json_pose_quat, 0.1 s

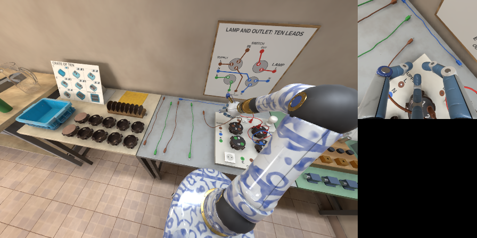R 586 -15 138, 49 37 -79, 44 -89 -15, 24, tips 0 -20 147, 17 10 146, -17 10 147. Base. Head 12 52. Camera 14 166 717, 61 12 -78, 20 -98 0
{"arm": {"position": [0.586, -0.015, 0.138], "rotation": [0.141, -0.925, -0.192, -0.296], "gripper": 0.024, "thumb": [0.000, -0.020, 0.147], "index": [0.017, 0.010, 0.146], "middle": [-0.017, 0.010, 0.147]}, "base": [0.000, 0.000, 0.000], "head": [0.202, 0.900]}

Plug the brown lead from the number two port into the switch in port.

{"arm": {"position": [0.595, 0.007, 0.124], "rotation": [0.178, -0.943, -0.013, -0.280], "thumb": [0.000, -0.021, 0.146]}}
